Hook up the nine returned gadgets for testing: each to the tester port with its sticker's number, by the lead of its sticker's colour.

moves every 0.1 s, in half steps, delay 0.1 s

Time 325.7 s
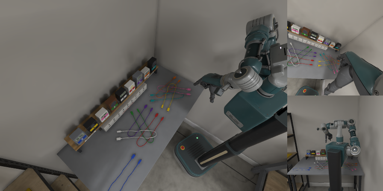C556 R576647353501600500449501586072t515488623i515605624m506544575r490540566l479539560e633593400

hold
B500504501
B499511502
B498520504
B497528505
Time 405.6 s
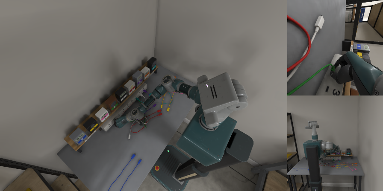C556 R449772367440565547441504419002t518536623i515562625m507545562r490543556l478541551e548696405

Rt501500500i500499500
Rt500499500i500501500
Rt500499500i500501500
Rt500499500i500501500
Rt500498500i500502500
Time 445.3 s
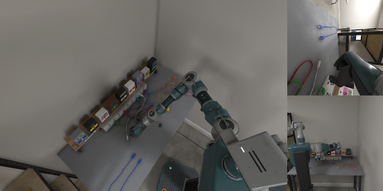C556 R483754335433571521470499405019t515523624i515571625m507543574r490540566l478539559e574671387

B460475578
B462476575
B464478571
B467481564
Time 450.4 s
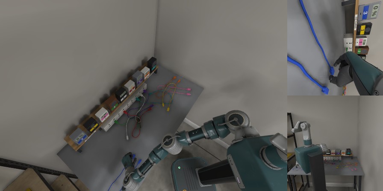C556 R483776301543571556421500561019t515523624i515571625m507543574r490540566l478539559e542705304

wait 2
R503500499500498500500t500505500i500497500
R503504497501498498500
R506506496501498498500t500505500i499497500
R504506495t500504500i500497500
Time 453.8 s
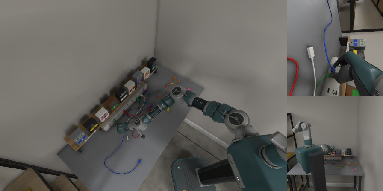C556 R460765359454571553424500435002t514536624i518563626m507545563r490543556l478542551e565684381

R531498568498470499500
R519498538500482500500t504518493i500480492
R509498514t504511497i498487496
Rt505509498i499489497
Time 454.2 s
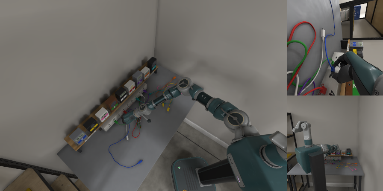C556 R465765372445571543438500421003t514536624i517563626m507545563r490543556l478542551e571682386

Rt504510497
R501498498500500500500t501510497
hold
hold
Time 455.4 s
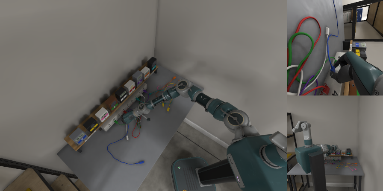C556 R463770374445572542441503419004t516535624i515563626m507545563r490544556l478542551e567684382

R491502505
R497498503
hold
hold
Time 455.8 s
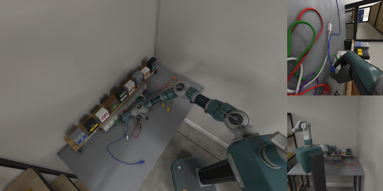C556 R461771376444572542442504418004t515535624i515563626m507545563r490544556l478542551e565685381

hold
hold
hold
R504498495
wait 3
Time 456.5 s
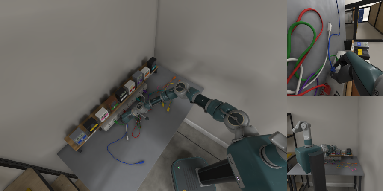C556 R461771375444572542442504418004t515535624i515563626m507545563r490544556l478542551e565685381

R500496500495496502500
R499494504490494504500
R499496504492496503500
R499498504
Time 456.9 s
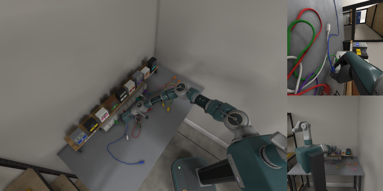C556 R460771376442572537444499417004t515535624i515563626m507545563r490544556l478542551e567687381

R499498502
R502498505500500500500
R504498506
R506498507
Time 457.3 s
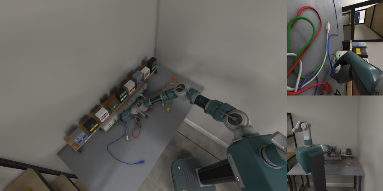C556 R460771377442573537445498417004t515535624i515563626m507545563r490544556l478542551e566687381

R502498505t499509497
R499498502503502499500
R496498499503504499500t501510497i502489497
R494498498t501512496i502487496
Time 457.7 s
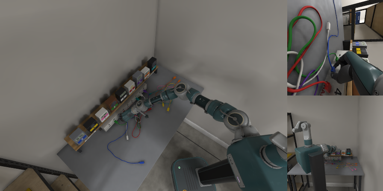C556 R460771377443573538444499417004t514535624i515563626m507545563r490544556l478542551e566687380

Rt501514495i502485495
R497498501t501516495i502484495
Rt501518494i503482494
R499496502502502501500i503481493
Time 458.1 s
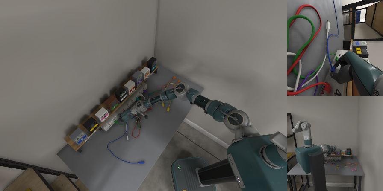C556 R459771377443573538444499417003t515535624i515563625m507545563r490544556l478542551e565687380

Rt501518493
hold
hold
R499498502500500500500t502522492i504478492
R496498505t503532485i506468485r499499501
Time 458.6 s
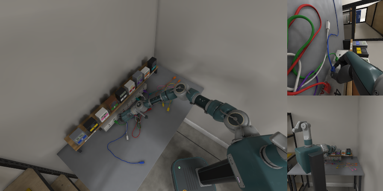C556 R459771377443573539443499418003t515535624i515562625m507545563r490544556l478542551e565687380

R494496510502498501500t504534483i507466483
R493494512499496502500
R493494512497496503500r500501500
R492500510505498498500
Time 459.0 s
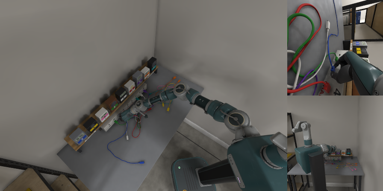C556 R459771378442573536445498416002t515536624i516562625m507545563r489542556l478542551e565687379

R492504510516498491500
R489498511516500491500
R490492513
R491494516493502506500
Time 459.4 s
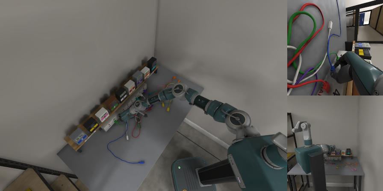C556 R458771378445573540447507415002t517536624i515562625m507545563r490543556l478542551e560683378

R494500519481502514500
R496500520t499532484i507465482r500500499
R493496517501502503500
R492496514512502496500
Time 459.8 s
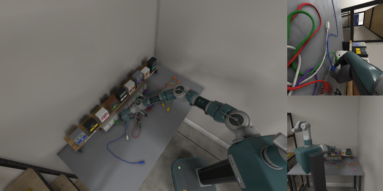C556 R458771378441573533448497415001t517537623i516563625m507545563r490543556l478542551e563688378

R490498513516504491500
R491498516508504497500
R491496518500502504500
R496500516499502504500t503532484
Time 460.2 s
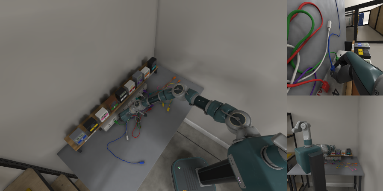C556 R457771378443573538448503415002t517537623i516563625m507545563r490543556l478542551e562686378

hold
hold
hold
R496496511
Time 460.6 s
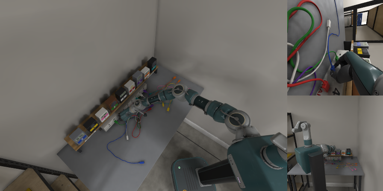C556 R457771378443573537448502415001t518537623i516563625m507545563r490543556l478542551e562686378

R494496509
R494496509
R494496509
R499496504499504502500
R502496501499506504500
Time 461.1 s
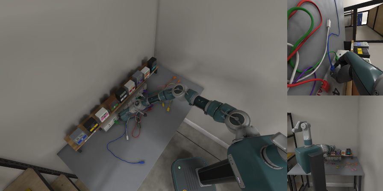C556 R457771378443573537447502415002t519537623i516563625m507545563r490543556l478542551e562686378

R503496497
R504496495499504502500
hold
R503496497
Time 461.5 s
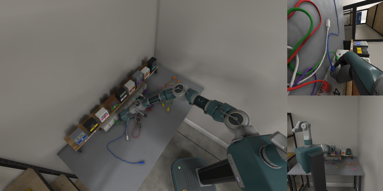C556 R457771378443573538445500417002t517537624i516563625m507545563r490543556l478542551e563686379

hold
R503496497
Rt502526488i505473488
Rt500509497i501490497
R504492495t500499500i500501500
R513478490
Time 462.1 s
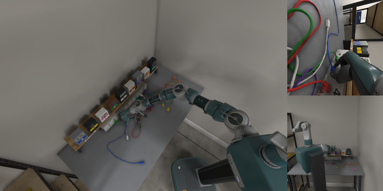C556 R458771378443573538445500417004t517535624i515564626m507545563r490543556l478542551e564686379

R527462487499504502500
R548456500499514502500
R565460521500526500500t499498500i500499500m500500502r500499502l500500502
R578472546500540500500t498497500i500498500m500499507r500498506l501498505
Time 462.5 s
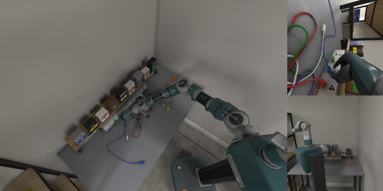C556 R466763379447572544437500423004t517535624i515564625m507545563r490543556l478542551e572678387

R585488566502552501500t498497501m500499505r500498504l501497505
R588504576502558501500m500498505r500497504l501498505
R585510577502558501500m499499504r500498504l500500503
R578516570502552501500l500500502
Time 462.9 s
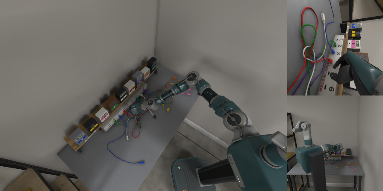C556 R486762395468572562411500454005t515532625i515562625m507542570r490539562l478539557e585676394

R568518562502544501500l500500502
R551516544502534501500m500500502r500501502
R534510529502522501500m500501502e502498501
R519504512500512500500e494494500
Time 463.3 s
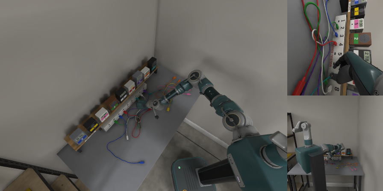C556 R497766406484571569403499478005t515532625i515562625m506542573r490540565l478539559e588675395

Rm500501501e498500499
hold
hold
hold
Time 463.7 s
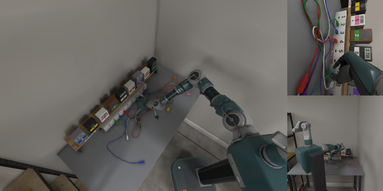C556 R498766406485571569402499480006t515532625i515562625m506543574r490540566l478539559e588675395

R492504503501508498500
R484510509501518498500
R475516514502528501500
R474520517502532501500
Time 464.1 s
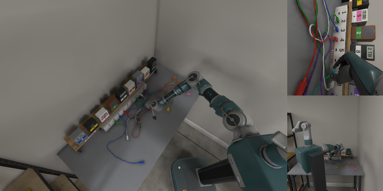C556 R495768408494571570400500491006t515532625i515562625m506543574r490540566l478539559e584679392

R480528513503526499500
R491534507501516498500
R499534502
R502528501e484516487
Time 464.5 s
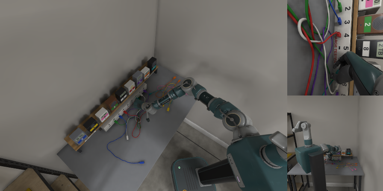C556 R492775411504571571400501505006t515532625i515562625m506543574r490540566l478539559e578686387

R503516499
hold
hold
R501502496500500500500
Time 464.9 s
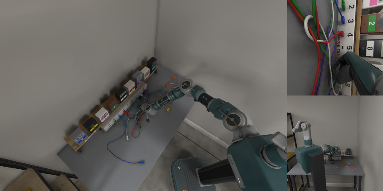C556 R492777411504570571400501505006t514532625i515562625m506543574r490540566l478539559e576687387

R501504496t501506500i501495500
R504506495499502502500
R504508495t501507500i501495500
R504506495t501506500i501493500
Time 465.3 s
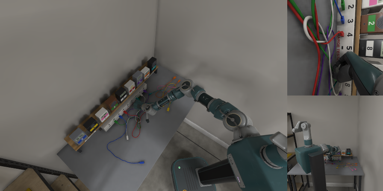C556 R492777411504570571400499506000t514537625i515560626m506543574r490540566l478539559e576687386

R506504496t501506499
R506504496t500507500i501491499
Rt500506500i501490498
Ri502489497
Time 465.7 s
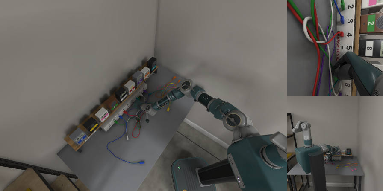C556 R492777411504570571400499506000t514542625i516558627m506543574r490540566l478539559e576687386

Rt501504498i502488497
Rt502511496i503485495m500500498r500500499l501500499
Rt502515495i503481494m500500497r500500497l501500497
Ri503481493m500500497
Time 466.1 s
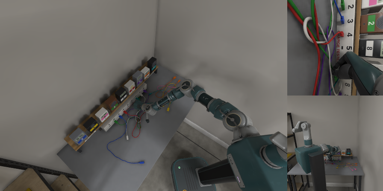C556 R492777410504570571400499506000t515543625i516556627m506544572r490540564l479539558e576687386

Rm500500497r500500497l501500497
R502502490m500500497r500500497l501500498
R500502478m500500497l501500498
R494502465m500500497r500500497l500500498
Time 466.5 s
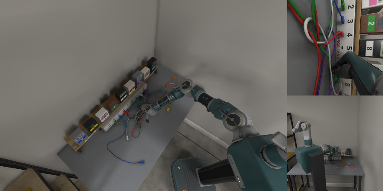C556 R492777409504570571400500506000t515544625i516557627m506544568r490540561l479539555e576688386

R493502458m500500497l500500498
R492500456m500500497r500501497l500500498
R492500456m500500497l500501498
R492500456m500501498
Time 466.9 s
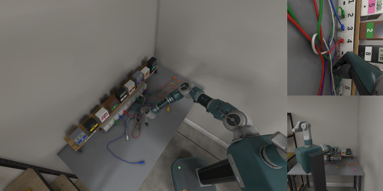C556 R490777401504570571400500506000t515544625i516557627m506544565r490540558l479540553e574689384

R492500456m500501498r499501499l500501499
R492500456l500501499
R493500458r500501499
R496500468r500502499l500501499
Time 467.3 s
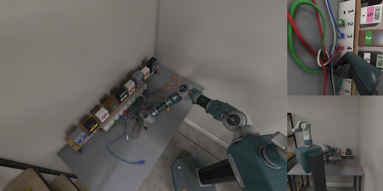C556 R488777394504570571400500506000t515543625i516557627m506545563r490541557l478541551e572691382

R497500480
hold
hold
hold
R503498499500500500500t501511496i503483494m500500501l500500501
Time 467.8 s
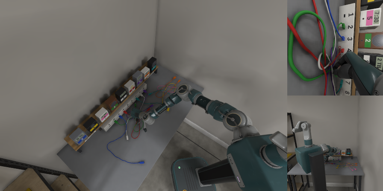C556 R488777392504570571400500506000t515543625i516557627m506545563r490543556l478542551e571692382

Rt501500499i501494498m500498503r500498503
Rt501487500i500507499m500498507r500499505l501498505
Rt500482499i499512498m500499510r500498506l501497507
Rt501482498i499514498
Rt501486499i499512499m500501504r500500502l500499504
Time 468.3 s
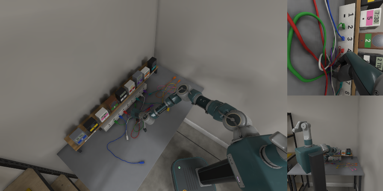C556 R487777392504570571400500506006t514532624i516563625m506543572r490541562l479539557e571692382

Rt501490499i499508499r500500502
Rt501493500i500502500r500500502
Rt501504500i500499500r500499503
Rt501511500i501493500m500500498r500499500l501501499
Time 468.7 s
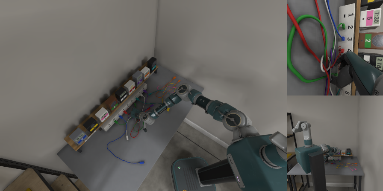C556 R487777392504570571400500506022t515521623i515572624m506544574r490541564l478539559e571692382

Rt501515499i501489499m500500497r500500497l501501497
Rm500500497r500500497
R501488498t501507499i501493499m500500497r500500497l501500497
R501468496t500490502i499506502m500500502r500500502l500500502
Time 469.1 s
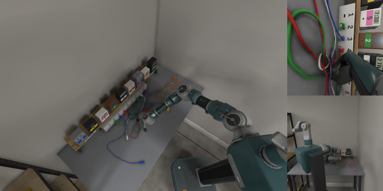C556 R488777392504570571400500506003t515535622i516563624m507543571r490540562l479540557e571691382

R506456513497502501500t500488502i499507502m500499503r500501503l500499503
R513458542497508501500t499490501
R518468557498510499500t500497500m500500502r500500502
R515476553500510500500
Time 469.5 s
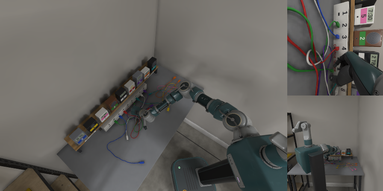C556 R489769398507571570400500510015t515525624i515568625m507543573r490541565l479539559e575686386

R511484537
R507494516500504500500
hold
hold
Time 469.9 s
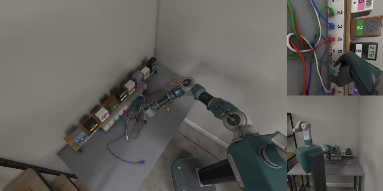C556 R491767404510571569401500514016t515525624i515569626m507543574r490540566l479539559e576684388

hold
R497498501503484499500
R491498507506466500500
R484498513510448502500
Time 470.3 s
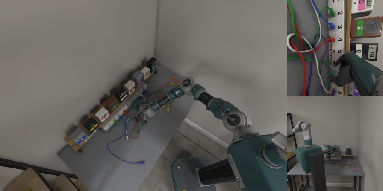C556 R490767405505570571400500506016t515525624i515569626m507543574r490540566l479539559e578683389

R481498516512438503500
R484498513510444502500
R490500509508458501500
R494498504504478501500
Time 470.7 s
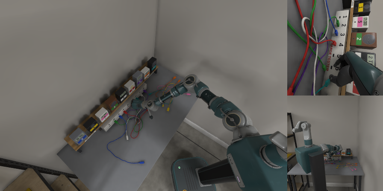C556 R485767408475565572406501467016t515525624i515569626m507543574r490540566l479539559e582681391

hold
hold
hold
R503518499
